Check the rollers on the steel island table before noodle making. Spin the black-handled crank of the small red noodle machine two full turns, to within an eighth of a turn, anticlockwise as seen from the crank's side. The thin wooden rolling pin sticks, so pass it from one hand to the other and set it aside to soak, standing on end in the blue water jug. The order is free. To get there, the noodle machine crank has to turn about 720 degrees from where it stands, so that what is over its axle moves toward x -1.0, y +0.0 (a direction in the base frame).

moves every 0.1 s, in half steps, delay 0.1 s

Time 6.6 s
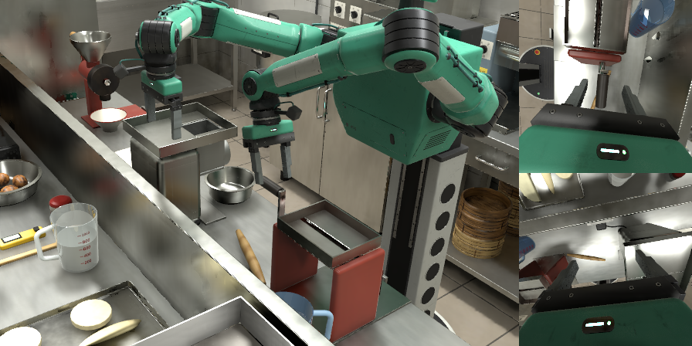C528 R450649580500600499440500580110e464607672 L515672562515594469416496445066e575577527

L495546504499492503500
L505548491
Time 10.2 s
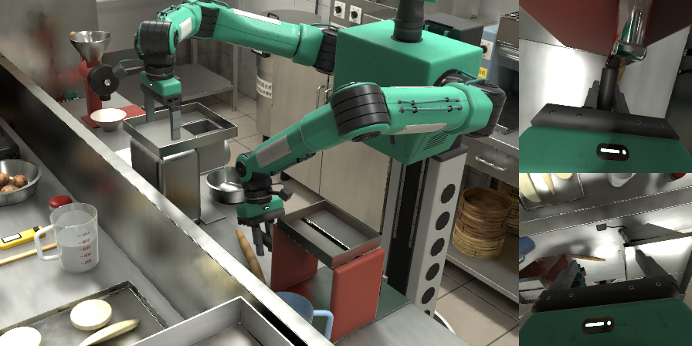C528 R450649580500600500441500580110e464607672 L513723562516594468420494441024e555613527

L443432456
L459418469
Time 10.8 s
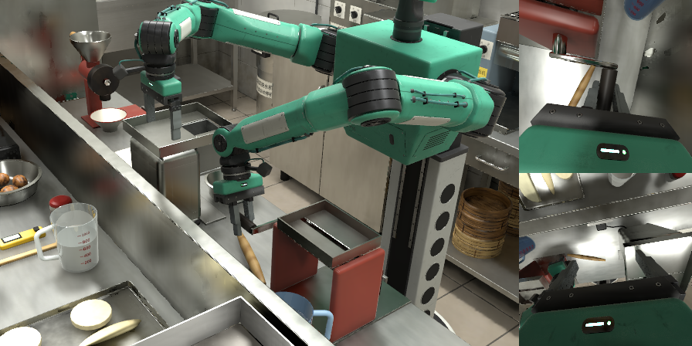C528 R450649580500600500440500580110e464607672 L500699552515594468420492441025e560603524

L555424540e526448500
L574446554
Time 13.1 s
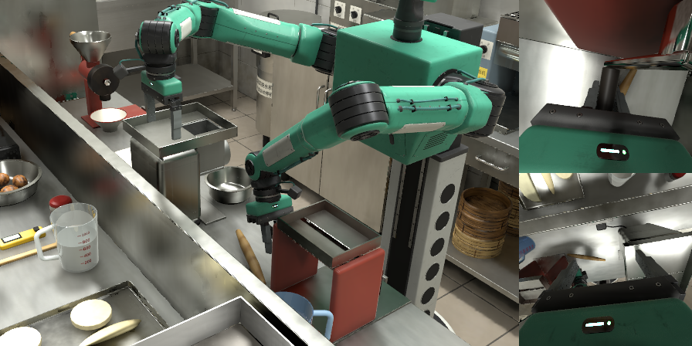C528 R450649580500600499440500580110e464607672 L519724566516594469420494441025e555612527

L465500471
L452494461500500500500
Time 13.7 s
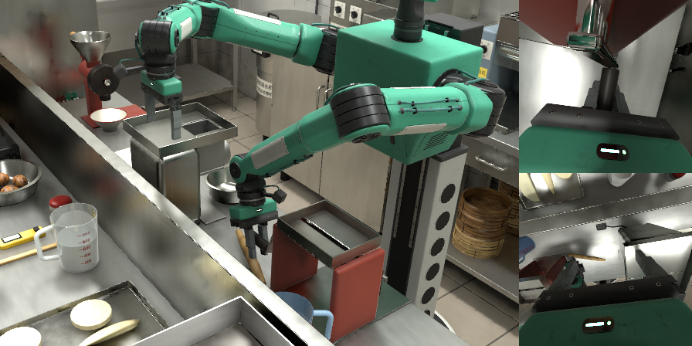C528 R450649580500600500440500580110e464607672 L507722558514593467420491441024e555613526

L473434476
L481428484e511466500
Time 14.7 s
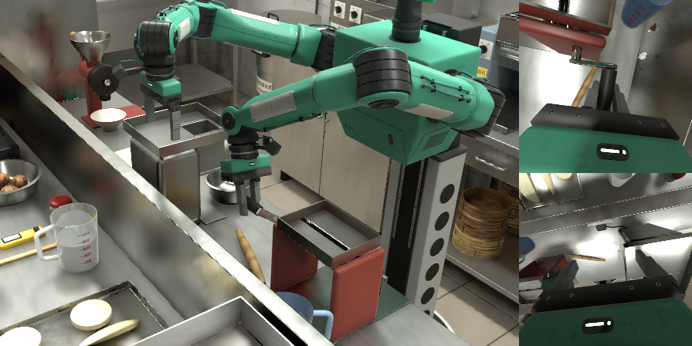C528 R450649580500600500440500580110e464607673 L503690554512593466420489441024e565592525

L567514548e500502500
L546524533e494508502
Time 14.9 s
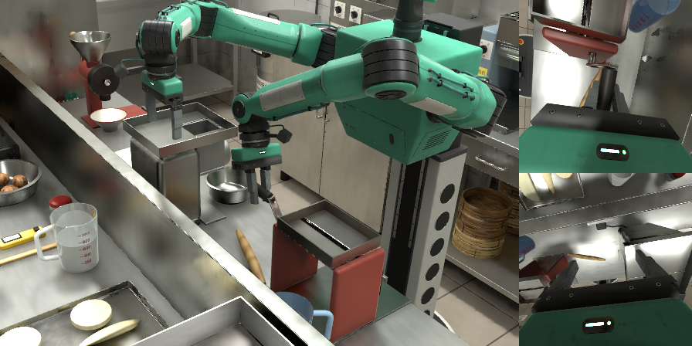C528 R451649580500600499440500580110e464607673 L511684560512593466420489441024e567589525

L523524514
hold
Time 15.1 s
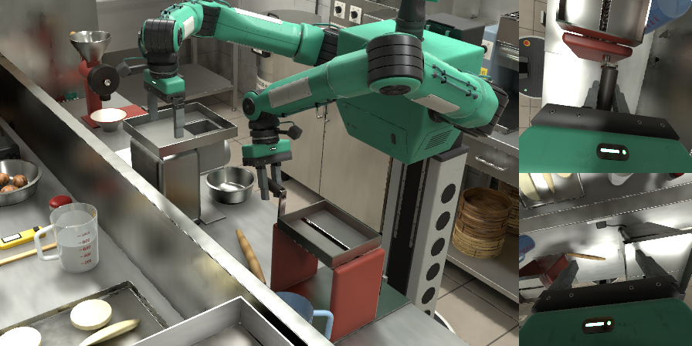C528 R452649581499600499440500580110e464607672 L516684564513593467420490441025e567588525

hold
hold
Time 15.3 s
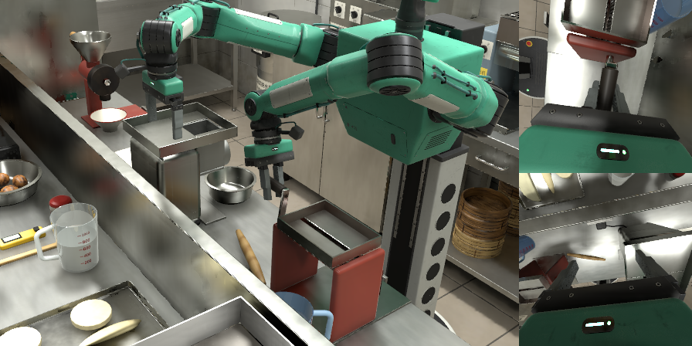C528 R451649580500600500441500580110e464607672 L516685564514593467420491441025e568588525

L502516499501500497535
hold
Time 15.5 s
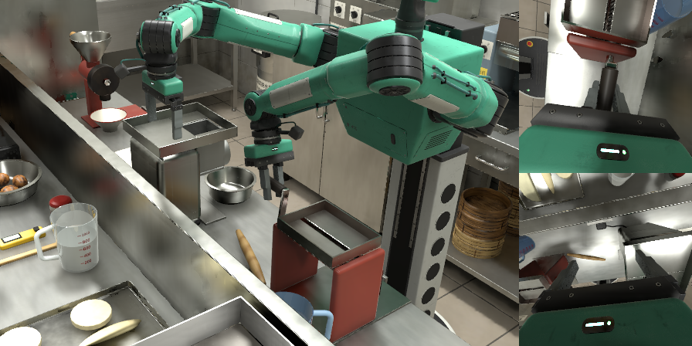C528 R451649580500600500441500580110e464607672 L516685564514593467419492441025e567588525

hold
hold
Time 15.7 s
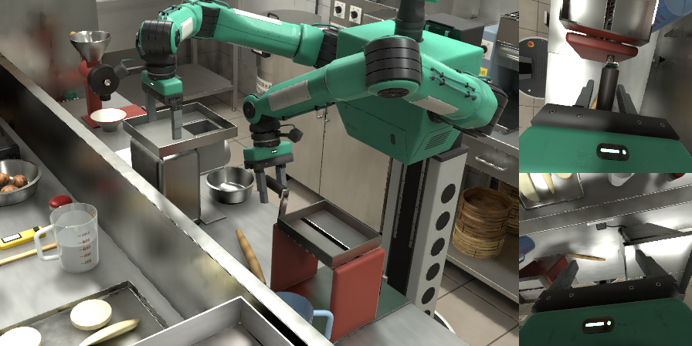C528 R450649580500600500441500580110e464607672 L516687564515594468419493441054e567590525

hold
L505498502
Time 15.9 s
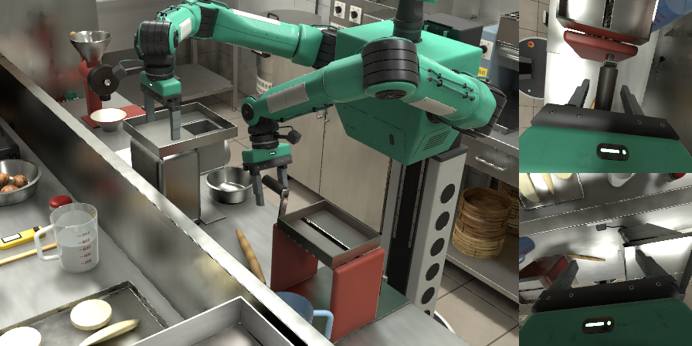C528 R450649580500600500441500580110e464607672 L516687564515593468419493441060e567590525

L501498502
L495496509
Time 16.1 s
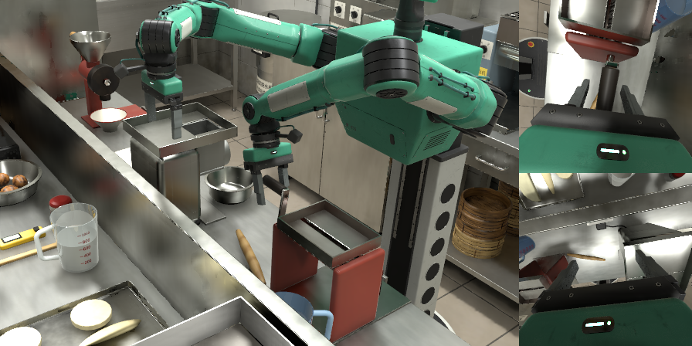C528 R451649580500600499440500580110e464607672 L516687564515593468419493441060e567589525

L489492520498502501500
L480490532497504499500
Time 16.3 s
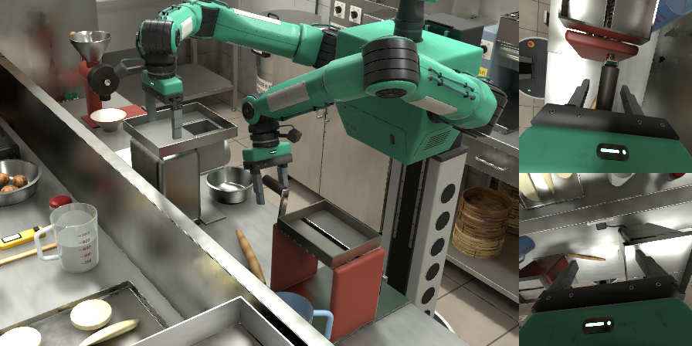C528 R451649580500600499440500580110e464607672 L516687564515593468419493441060e566589526

L473492539497508497500
L470506538493512494500
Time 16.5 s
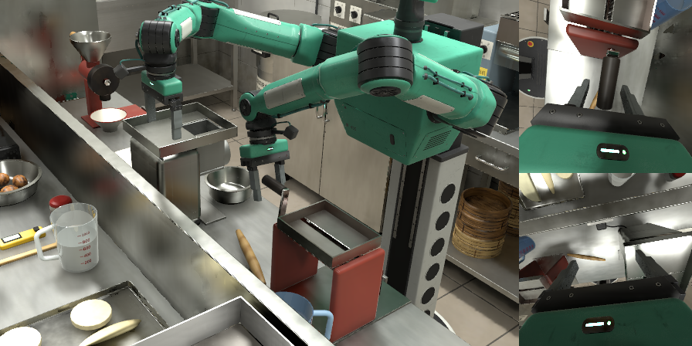C528 R451649580500600500440500580110e464607672 L514686567515593467419493442060e564589529

L470524534493514492500
L477546522492516490500
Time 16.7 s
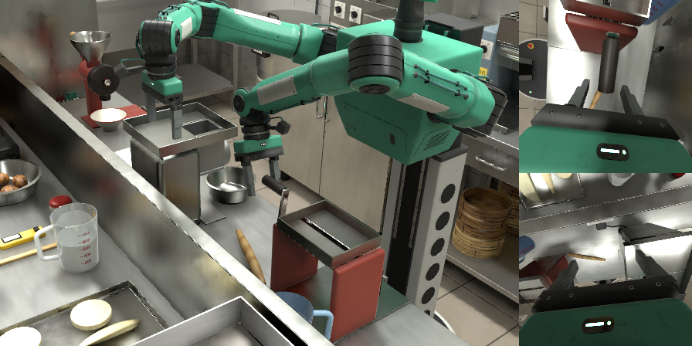C528 R451649580500600500440500580110e464607672 L510686572516592464416493446060e559591533

L483562511490520491500
L489570504490520491500e458546541
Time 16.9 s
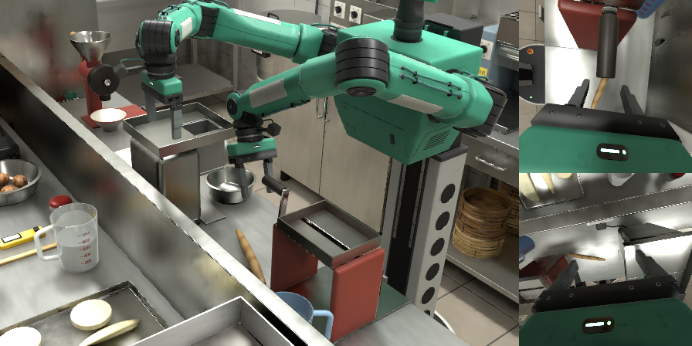C528 R451649580500600499440500580110e464607672 L507689575517591462414495450060e554595538

L493572499490518491500e464548534
L494574496491516493500e468572513
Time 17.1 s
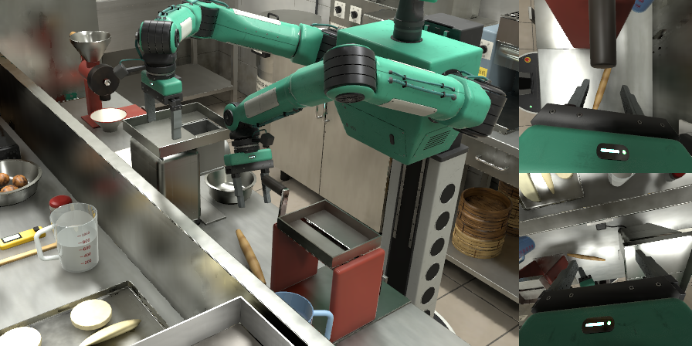C528 R450649580500600500440500580110e464607672 L505699576517588456409497458060e550599542

L496574495493514492500e474586500
L496572495495512493500e481590495
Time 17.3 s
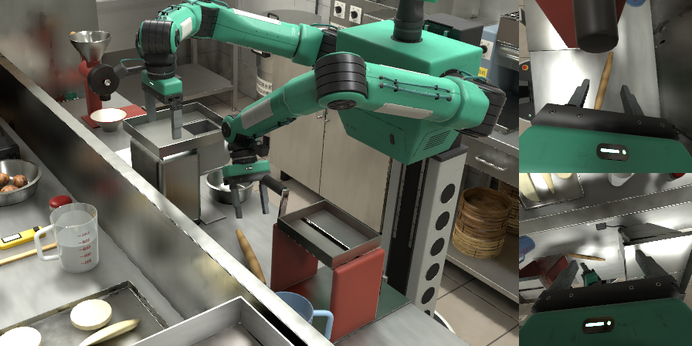C528 R451649580500600499440500580110e464607672 L505705575517586452407498463060e546606544

L497562497495510498500e486580497
L497548499497506499500e491568495
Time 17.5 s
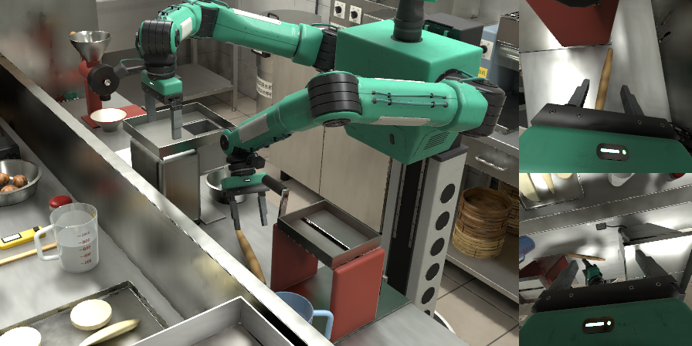C528 R451649580500600500441500580110e464607672 L503715575518584449405501468060e544616544

L500532500497504499500e497554493
L502516499e500534494
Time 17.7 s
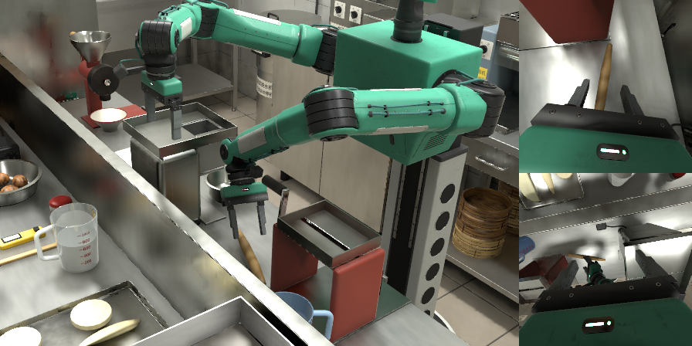C528 R450649580500600500440500580110e464607672 L503719575517584448405501470060e543623543

hold
hold
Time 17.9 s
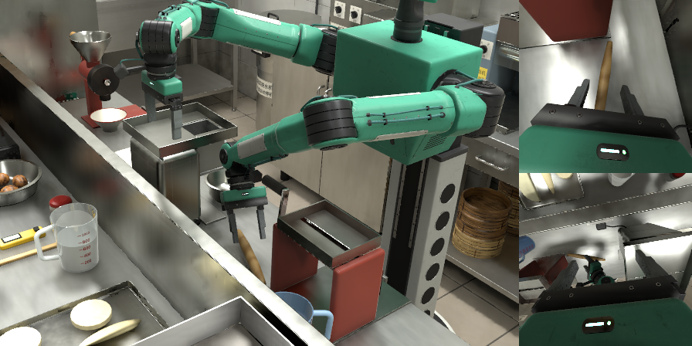C528 R451649580500600499440500580110e464607672 L503723575517583447404501471060e543627543

hold
hold
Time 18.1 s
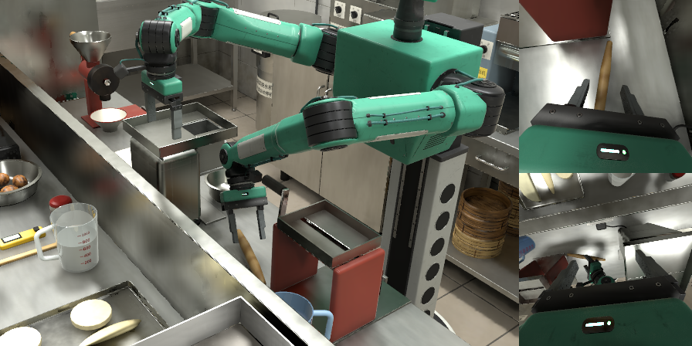C528 R451649580500600499440500580110e464607672 L503723575517583447404501471060e543627543

Le494478517
L502498499e490448539
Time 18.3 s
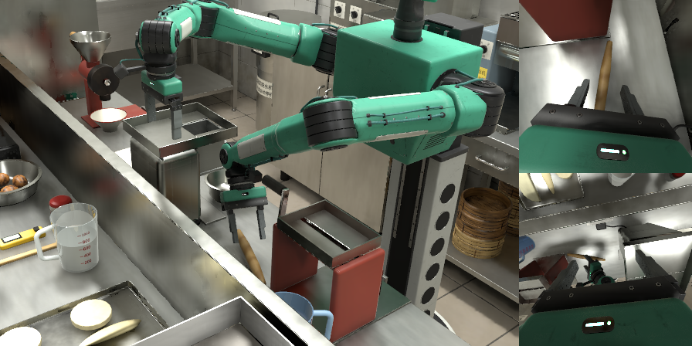C528 R451649580500600499440500580110e464607672 L503723575517583447404501471060e543627543

L500496500e488442550
Le491446551
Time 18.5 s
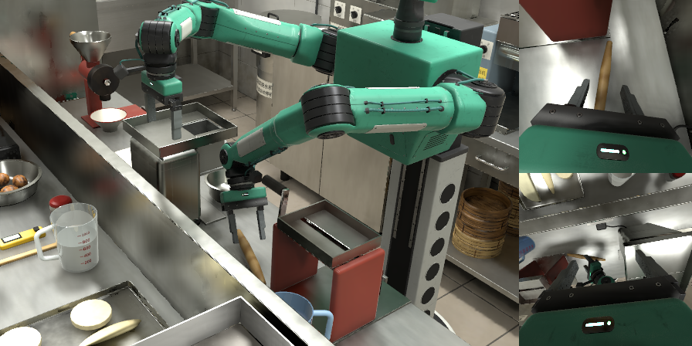C528 R451649580500600500440500580110e464607672 L503723575517583447404501471060e542621547

L502496499e493456546
L502496499e496476527
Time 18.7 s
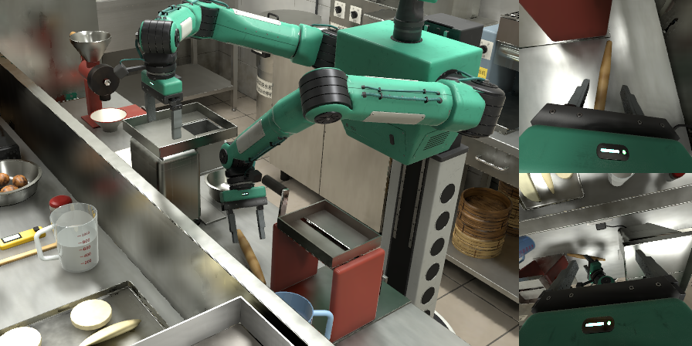C528 R450649580500600499440500580110e464607672 L503723575517583447404501471060e541615552

hold
hold
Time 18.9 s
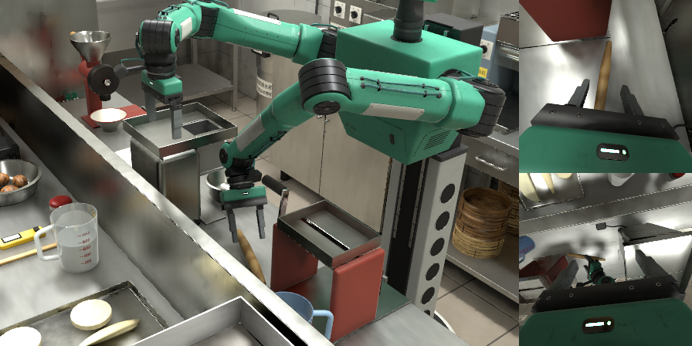C528 R451649580500600499440500580110e464607672 L503723575517583447404501471060e540611556

hold
hold
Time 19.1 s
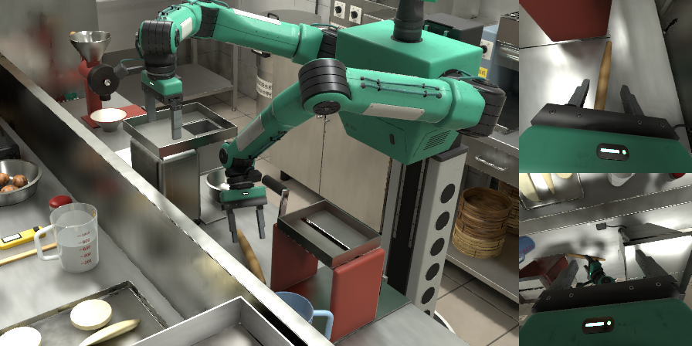C528 R451649580500600500440500580110e464607672 L503723575517583447404501471060e540611556

L501508504e498518494
L503520507e495532493
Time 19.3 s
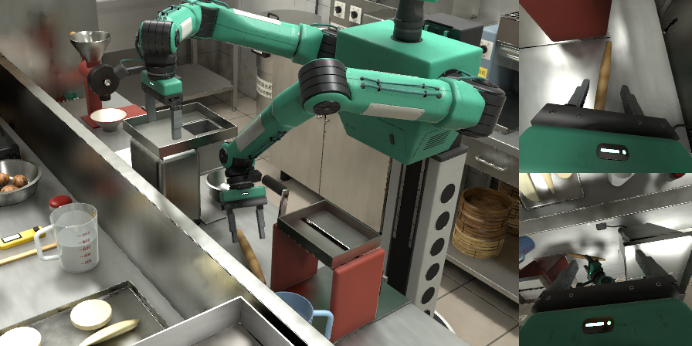C528 R451649580500600500440500580110e464607672 L503723575517583447404501471060e540611556

L504534511501502502500e494550490
L503540514e493564488
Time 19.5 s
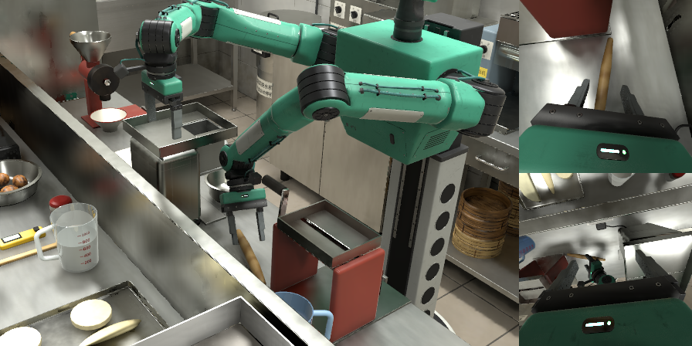C528 R451649580500600499441500580110e464607672 L503726576517583447404501471060e540614555

L503542514e495568487
L501536508e497562488
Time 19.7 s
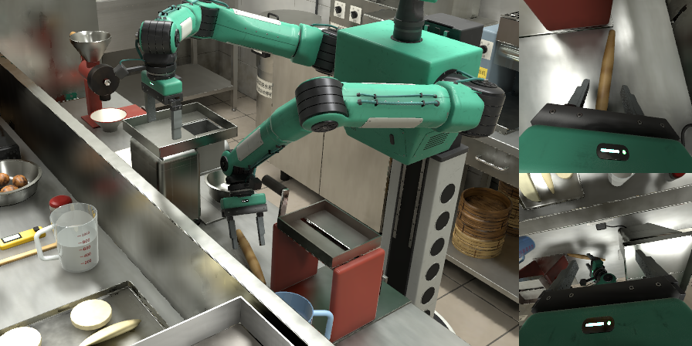C528 R451649580500600500441500580110e464607672 L503729577516583447404501472060e539620554

L501526504e501548487
L503516501e501536491
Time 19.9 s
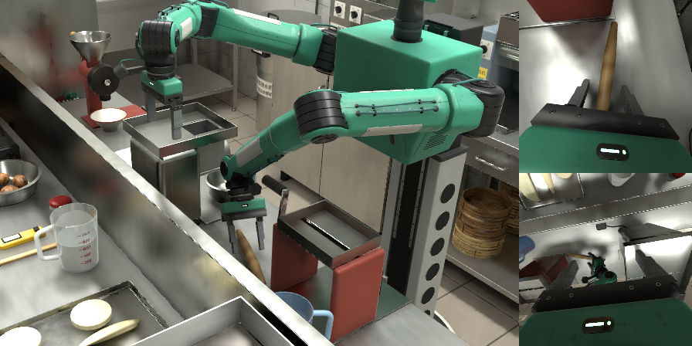C528 R451649580500600499440500580110e464607672 L502734578516583447404501472060e539627553

Le500520496
hold
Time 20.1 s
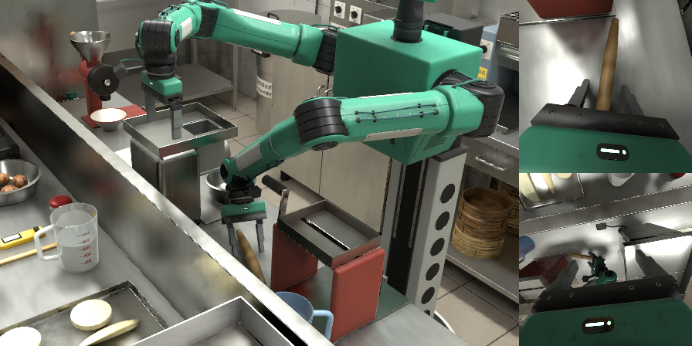C528 R451649580500600499440500580110e464607672 L502736578516583447404501472060e539630551

hold
L502498499498500501460
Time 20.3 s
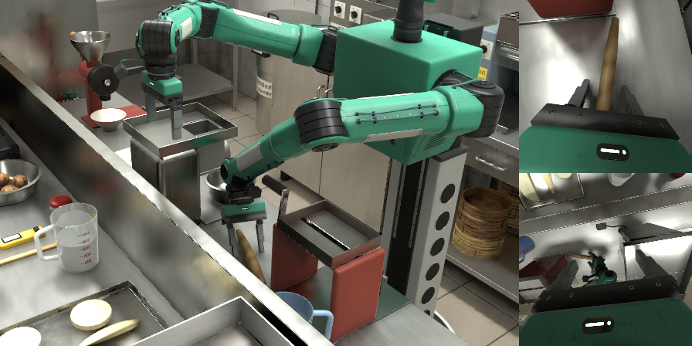C528 R451649580500600499440500580110e464607672 L502736578516583447404500472060e539631551

L502498499498500501460
L502498499500500500460
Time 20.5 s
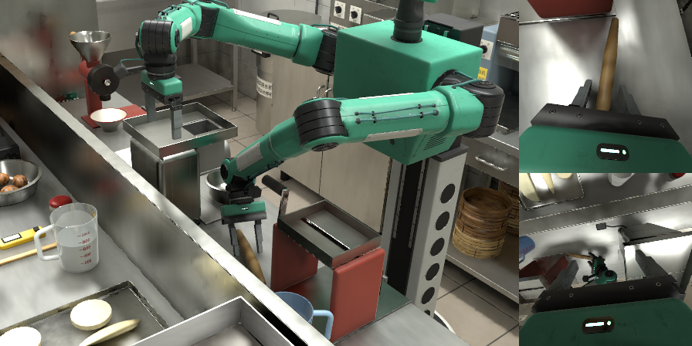C528 R451649580500600499440500580110e464607672 L502736578516583446404500472041e539631551

L504498499500500500470
hold
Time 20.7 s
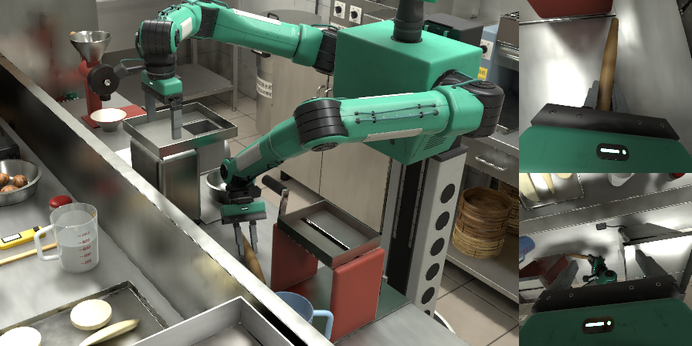C528 R451649580500600499440500580110e464607672 L502736578516583446404500472025e539631551

L503498501
hold
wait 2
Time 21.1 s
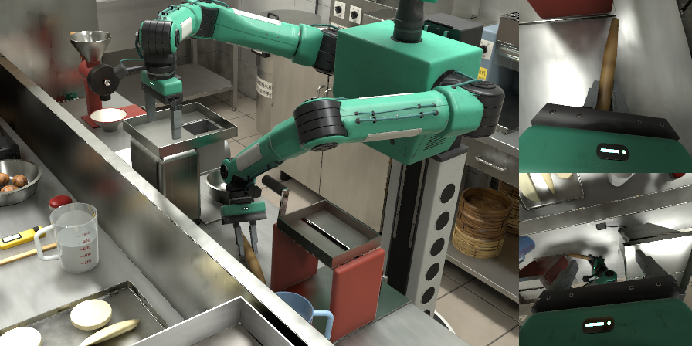C528 R451649580500600499440500580110e464607672 L502736578516583446404500472025e539631552

L503488497e506502487
L504476494e507500480
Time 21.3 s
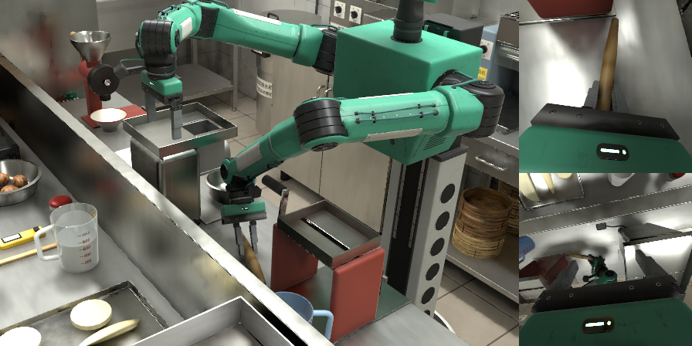C528 R451649580500600499440500580110e464607672 L502736578516583446404500472025e539631552

L503460490500502500500e510496472
L500446489e515494464
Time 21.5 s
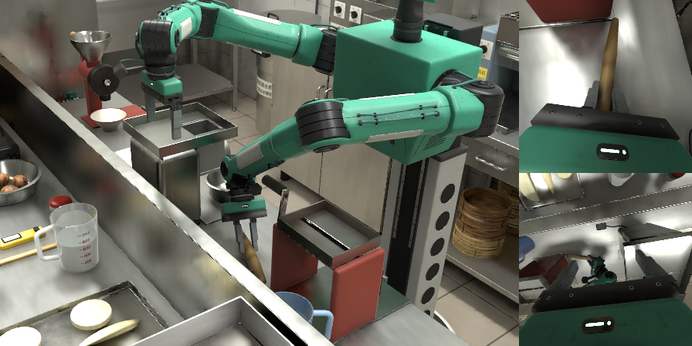C528 R450649580500600499440500580110e464607672 L502732578516583446404500472025e540631549

L497432486498506501500e518488460
L493416481496510501500
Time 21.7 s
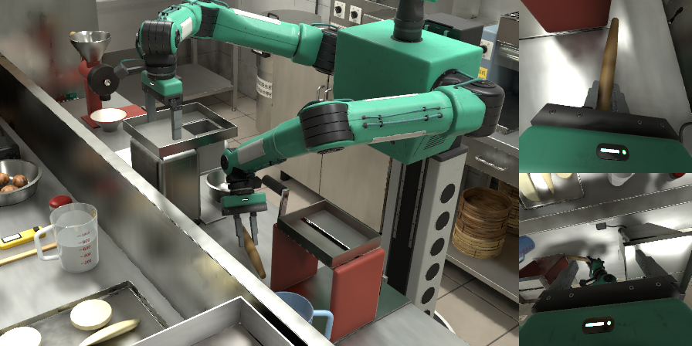C528 R451649580500600500440500580110e464607672 L502726576515583446404500474025e542630545

L490406480494512502500
L488402481495516504500
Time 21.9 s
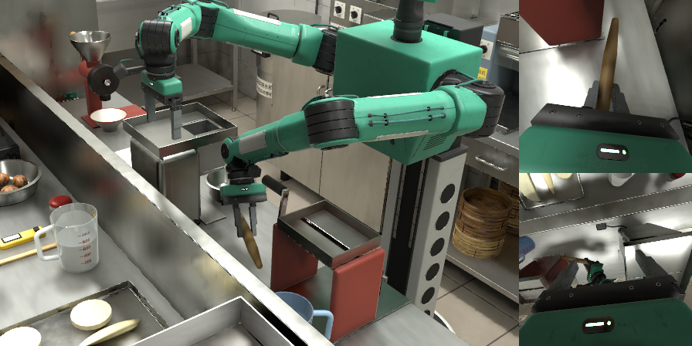C528 R450649580500600500440500580110e464607672 L501717574511582445402499478025e544626542

L489398483494520502500
L491394482493524503500
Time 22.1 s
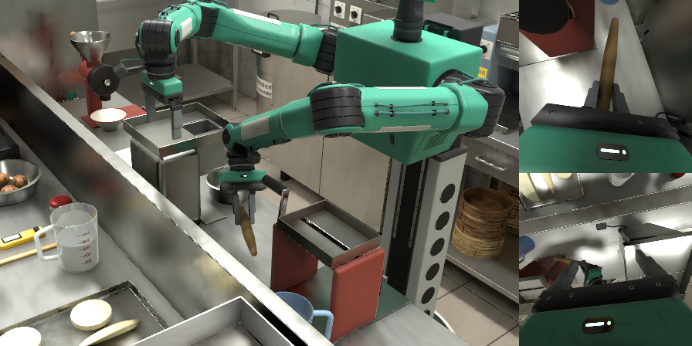C528 R451649580500600499440500580110e464607672 L499706572506582443401497485025e546618540

L491392482491528506500e529410497
R504496499500500500460 L491390484491530506500e533410497
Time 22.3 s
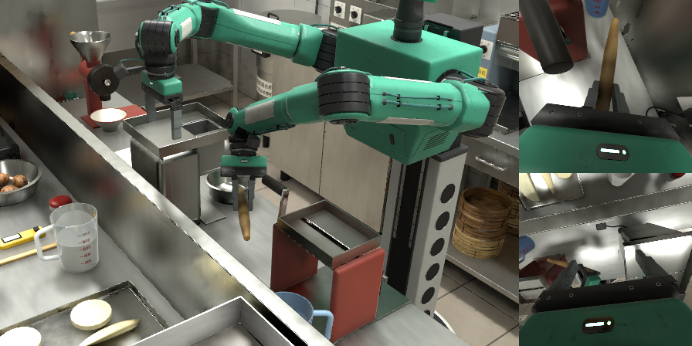C528 R451649580500600499440500580110e464607672 L498698571502580441400496492025e548610538

R507488497497498497460 L494392485491532504500e539420491
R510482492495496493462 L498396486491532504500
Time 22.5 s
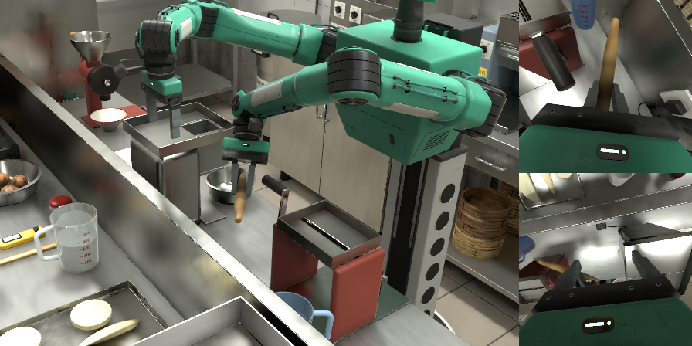C528 R451649580500600499440501580087e464607672 L497683569490578438400493507025e552599538

R514474486493494488500 L504402483490532506500
R516466481490494485500 L511410478490534506500
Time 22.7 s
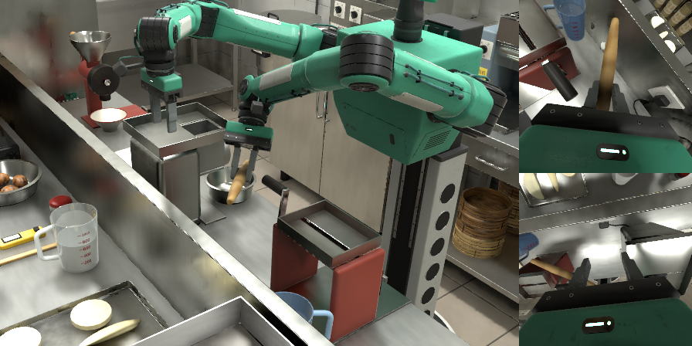C528 R451647579504600497439504579060e464607672 L496672567481576437402492519025e557591536

R521458477486492482500 L517420478490534506500
R524450473485490478500 L523426476490534506500
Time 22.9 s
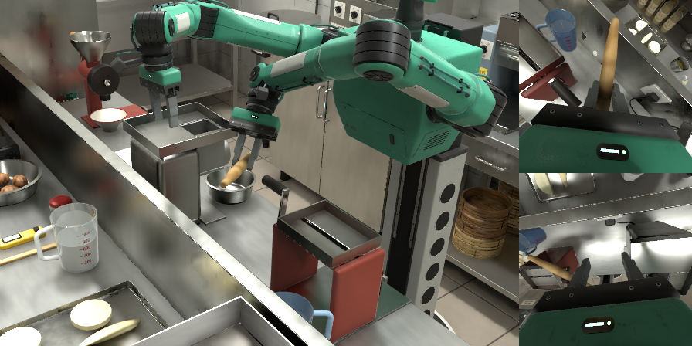C528 R453643577510599493438512577060e464607671 L497663565471573438406490533025e563584534

R525444471483488474500 L526430474490536506500
R527440470483486474500 L528432474490536506500
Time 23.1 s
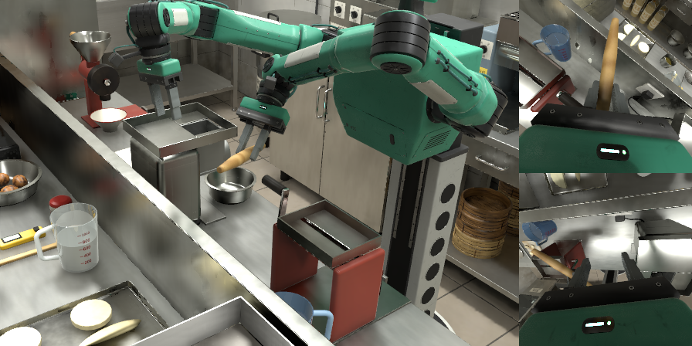C528 R455639575517598489436519575060e464608669 L499658563464570439410490542025e571579530

R528440469483486474500e508498467 L531434475490534506500
R530438468482488473500e509496464 L531434475491534504500
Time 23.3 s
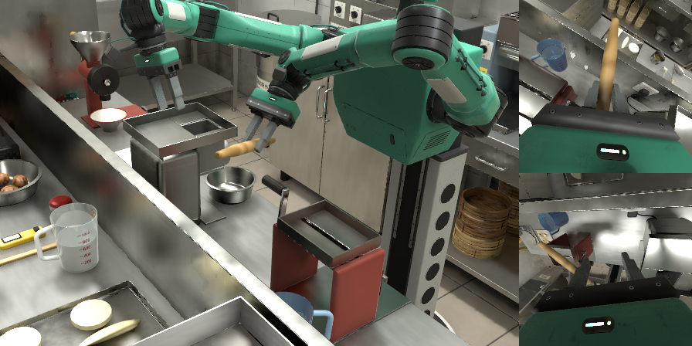C528 R458631571529594483435533568060e465608667 L502649559451566443419489557025e579575525

R534436467481488473500e509498464 L530434477491536504500
R540434466481488475500 L530434477490536506500
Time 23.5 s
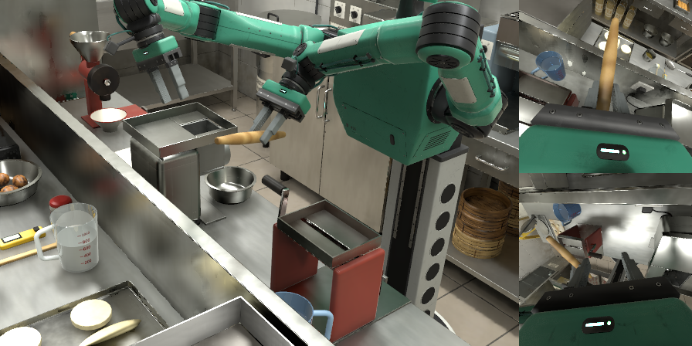C528 R460626568537590480435541564060e466607664 L505644557445564446425490565025e589572520

R546432464484488476500 L530432477490534508500
R553430461484488476500 L530432477490534506500
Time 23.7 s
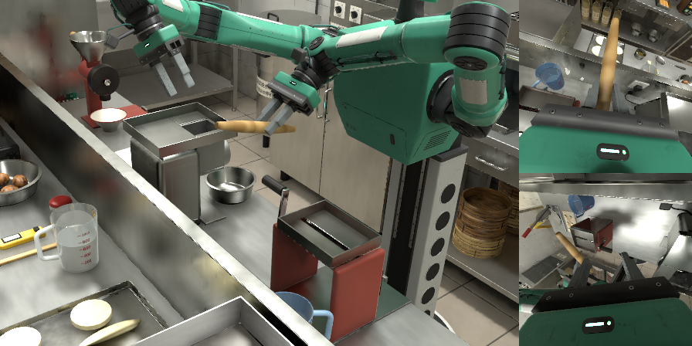C528 R465617564549583475437554556060e467607660 L508635554435560454437492578025e600571515

R559426459484488476500 L530434477490536506500
R562424460484490476500 L530434477490536506500e605524460
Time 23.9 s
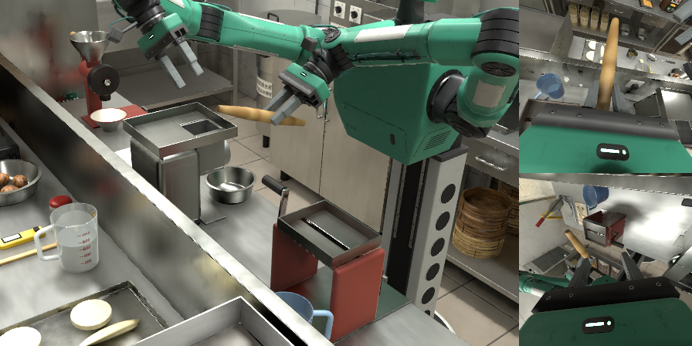C528 R471609559557577473440562550060e468606655 L511628551428557461448493585025e611572510

R562426462485490478500 L530432479490534506500e602528465
R559432465487490479500 L529434482491534506500e596534470
